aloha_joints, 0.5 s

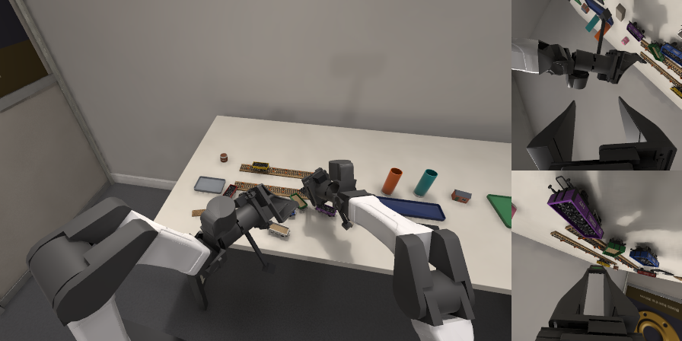R joints 25 58 59 4 76 -22, 665 5 79, 65 56 -50, -73 65 -21, 26. L joints 23 10 143 -64 83 50, 470 64 208, 86 -51 2, 34 55 -76, 75. Camera 35 23 714, 72 20 -66, 27 -96 0
[0.405, 0.168, 2.493, -1.115, 1.444, 0.872, 1.00, 0.432, 1.019, 1.027, 0.071, 1.331, -0.391, 0.35]

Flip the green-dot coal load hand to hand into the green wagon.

[0.405, 0.168, 2.493, -1.115, 1.444, 0.872, 0.99, 0.453, 1.054, 1.056, 0.018, 1.367, -0.376, 0.29]
